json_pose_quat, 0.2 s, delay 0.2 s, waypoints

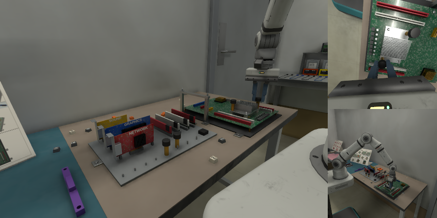R 440 -410 79, 0 0 -100, 92 39 0, 22. Base. Camera 83 274 268, 81 -50 -32, -54 -84 -3
{"arm": {"position": [0.440, -0.410, 0.079], "rotation": [0.001, -0.553, -0.833, 0.002], "gripper": 0.022}, "base": [0.000, 0.000, 0.000]}

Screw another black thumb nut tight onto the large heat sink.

{"arm": {"rotation": [0.002, -0.879, -0.477, 0.002], "gripper": 0.000}, "base": [0.001, 0.000, 0.000]}
